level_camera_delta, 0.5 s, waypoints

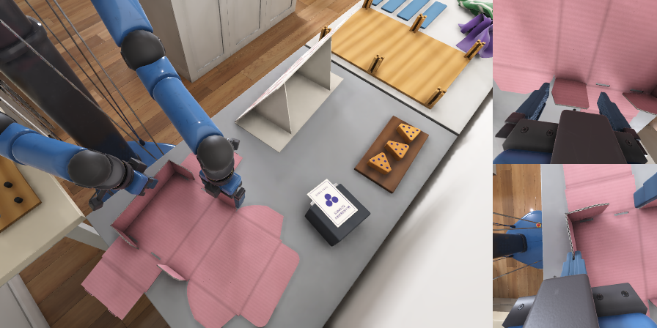R -271 682 300, 20 94 28, 84 -1 -54, 3. L -65 697 274, 0 100 0, -84 0 54, 94. Base. Camera 748, 0 89 46, 100 0 0

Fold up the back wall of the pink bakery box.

R498503500501500501497 L491500502500500500500 B500500500
